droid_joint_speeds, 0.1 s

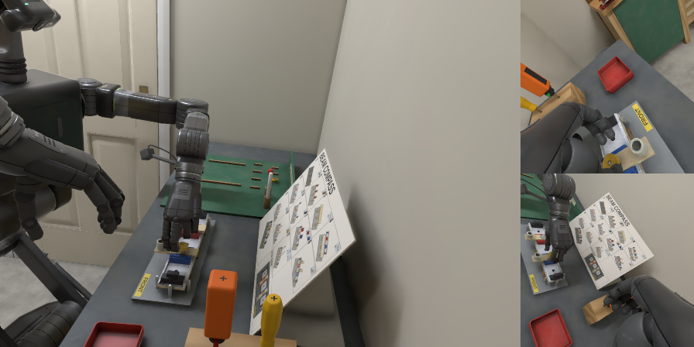R joints 109 57 -69 72 108 -92 -28, 519 -352 311, 0 0 -100, 64 77 0, 64, tips 14 7 124, 21 86 126, 4 87 126, -13 87 122, -27 89 109. L joints 91 18 -84 84 91 -58 -8, 509 -69 92, 0 0 -100, -30 95 0, 33, tips 15 -23 124, 24 -72 125, 6 -71 125, -10 -40 66, -22 -40 59. Torso joints 264. Base. Camera 846 -651 593, -23 87 -43, 94 31 11

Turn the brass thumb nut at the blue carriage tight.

[0.00, 0.00, 0.00, -0.01, 0.00, 0.00, -0.01, 0.33, 0.000, 0.000, 0.000, 0.000, 0.000, 0.000, 0.000, 0.000, 0.000, 0.000, 0.000, 0.000, 0.000, 0.000, 0.000, 0.24, -0.02, -0.31, 0.47, -1.27, -0.23, 2.61, 0.69, 0.001, -0.025, -0.002, 0.000, 0.000, 0.000, 0.000, 0.013, -0.002, 0.000, 0.000, 0.000, 0.000, 0.000, 0.000, 0.000, 0.000, 0.000, 0.00]
